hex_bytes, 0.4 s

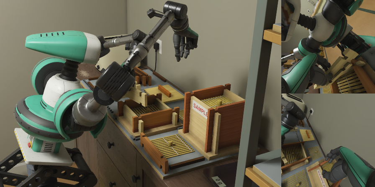R 152 462 1372, -1 100 0, 49 0 87, 31, tips 15 24 124, 24 70 125, 6 69 125, -10 40 66, -21 39 59. L -48 650 1512, 22 94 -26, 82 -3 57, 7, tips 15 -35 124, 23 -58 126, 6 -58 125, -10 -40 66, -22 -39 59. Base. Camera 842, 0 41 91, 100 0 0

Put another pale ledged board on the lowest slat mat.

800800800800800800ACE80080080080080080080080080080080080080080080079179796D8AF8009E2FFF800800800800800800800800800800800800800800800800800800
